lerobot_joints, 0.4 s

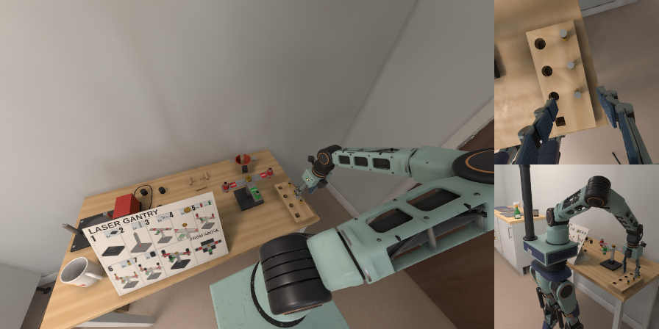R joints -78 -61 -117 118 -73 47 4, 321 -335 109, 13 1 -99, 0 -100 -1, 68. Torso joints 446. Base. Camera -5 104 785, 65 -27 -71, -38 -93 0
{"j1.pos": -77.8, "j2.pos": -61.3, "j3.pos": -117.0, "j4.pos": 118.1, "j5.pos": -73.4, "j6.pos": 47.3, "j7.pos": 3.8, "grip.pos": 49, "t1.pos": 446.5, "forward.pos": 0.0, "left.pos": 0.0, "turn_left.pos": 0.0}

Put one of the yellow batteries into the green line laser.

{"j1.pos": -79.4, "j2.pos": -63.2, "j3.pos": -120.1, "j4.pos": 117.9, "j5.pos": -76.8, "j6.pos": 45.3, "j7.pos": 6.2, "grip.pos": 22, "t1.pos": 446.5, "forward.pos": -0.2, "left.pos": 0.0, "turn_left.pos": 0.0}
